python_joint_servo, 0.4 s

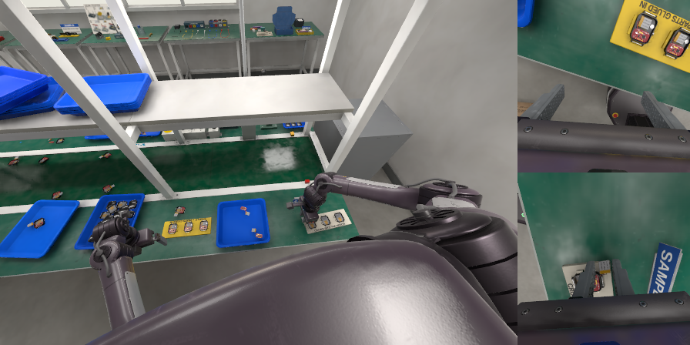R joints 18 60 -57 91 -54 -29 21, 338 -333 40, -1 0 -100, 99 -17 -1, 23. L joints -3 -1 18 96 -10 -92 -8, 420 321 107, 0 0 -100, 0 -100 0, 110. Torso joints 874. Base. Camera 123 -27 825, 55 -21 -81, -35 -94 0
right.servo_j([0.306, 1.047, -0.988, 1.595, -0.946, -0.511, 0.365])
right.gripper.move(0.023)
left.servo_j([-0.057, -0.025, 0.313, 1.669, -0.181, -1.607, -0.133])
left.gripper.move(0.110)
torso.move(0.874)
base.move(0.000, 0.000, 0.000)

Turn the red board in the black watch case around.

right.servo_j([0.303, 1.044, -0.992, 1.589, -0.933, -0.512, 0.353])
left.servo_j([-0.057, -0.024, 0.312, 1.668, -0.181, -1.605, -0.133])
